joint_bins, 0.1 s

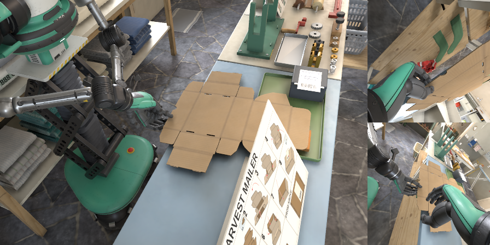R joints 78 62 -85 98 107 -54 -43, 483 -193 134, 0 0 -100, 35 94 0, 40, tips 15 19 124, 21 74 125, 4 74 125, -13 75 122, -27 77 109. L joints 20 5 -61 85 147 62 70, 501 -54 8, 100 -5 5, -5 1 100, 5, tips 14 -37 124, 18 -57 125, 4 -56 125, -13 -56 123, -28 -53 108. Torso joints 335. Base. Camera 881 -725 784, -30 62 -73, 93 35 -9

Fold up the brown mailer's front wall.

128 128 128 128 128 128 128 106 128 128 128 128 128 128 128 128 128 128 128 128 128 128 128 123 130 127 137 125 132 127 82 128 132 128 129 124 128 128 125 128 128 124 128 128 124 128 128 128 128 128
